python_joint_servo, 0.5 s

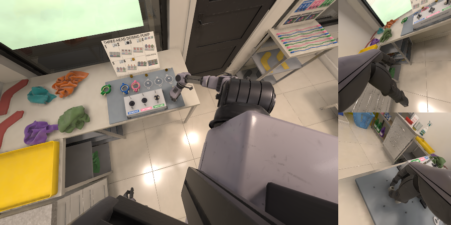R joints -16 42 76 88 -60 -95, 263 -465 829, 0 0 -100, 44 90 1, 2, tips 15 35 124, 22 59 125, 5 44 73, -11 40 65, -27 37 59. L joints -39 2 143 13 -69 -19, 250 240 1022, 0 0 -100, -94 34 0, 96, tips 15 12 123, 26 -105 124, 5 -106 125, -16 -106 122, -40 -102 103. Torso joints 647. Base. Camera 177 -49 1732, 10 -30 -95, -94 -33 0
right.servo_j([-0.281, 0.736, 1.324, 1.542, -1.051, -1.665])
right.gripper.move(0.002)
right.move_thumb(0.015, 0.035, 0.124)
right.move_index(0.022, 0.059, 0.125)
right.move_middle(0.005, 0.044, 0.073)
right.move_ring(-0.011, 0.040, 0.065)
right.move_little(-0.027, 0.037, 0.059)
left.servo_j([-0.688, 0.042, 2.501, 0.231, -1.201, -0.329])
left.gripper.move(0.096)
left.move_thumb(0.015, 0.012, 0.123)
left.move_index(0.026, -0.105, 0.124)
left.move_middle(0.005, -0.106, 0.125)
left.move_ring(-0.016, -0.106, 0.122)
left.move_little(-0.040, -0.102, 0.103)
torso.move(0.647)
base.move(0.000, 0.000, 0.000)

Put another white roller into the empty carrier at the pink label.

right.servo_j([-0.335, 0.796, 1.436, 1.565, -1.027, -1.580])
right.gripper.move(0.000)
right.move_thumb(0.016, 0.042, 0.122)
right.move_index(0.022, 0.053, 0.124)
right.move_middle(0.005, 0.044, 0.067)
right.move_ring(-0.011, 0.040, 0.060)
right.move_little(-0.027, 0.037, 0.054)
